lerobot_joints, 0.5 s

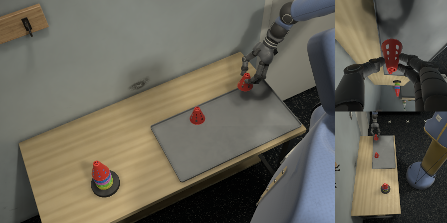R joints 78 87 -118 94 -31 22 -51, 553 -665 156, 26 46 -85, -87 50 0, 31, tips 0 -27 176, 15 29 178, -15 25 178. Torso joints 892. Base. Camera 55 487 1570, 39 -45 -80, -82 -57 -8
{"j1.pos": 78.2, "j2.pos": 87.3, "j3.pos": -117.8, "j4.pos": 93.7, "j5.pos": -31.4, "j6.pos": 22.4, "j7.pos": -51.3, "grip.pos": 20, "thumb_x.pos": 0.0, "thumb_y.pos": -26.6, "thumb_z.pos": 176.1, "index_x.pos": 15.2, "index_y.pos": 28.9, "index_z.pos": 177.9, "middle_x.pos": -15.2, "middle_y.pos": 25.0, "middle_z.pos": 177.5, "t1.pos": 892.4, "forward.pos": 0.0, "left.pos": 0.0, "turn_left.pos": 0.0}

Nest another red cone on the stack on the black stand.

{"j1.pos": 78.4, "j2.pos": 86.9, "j3.pos": -116.3, "j4.pos": 97.1, "j5.pos": -32.3, "j6.pos": 19.4, "j7.pos": -48.9, "grip.pos": 11, "thumb_x.pos": 0.0, "thumb_y.pos": -18.2, "thumb_z.pos": 173.3, "index_x.pos": 15.2, "index_y.pos": 21.4, "index_z.pos": 176.1, "middle_x.pos": -15.2, "middle_y.pos": 18.5, "middle_z.pos": 175.6, "t1.pos": 892.4, "forward.pos": 0.0, "left.pos": 0.0, "turn_left.pos": 0.0}
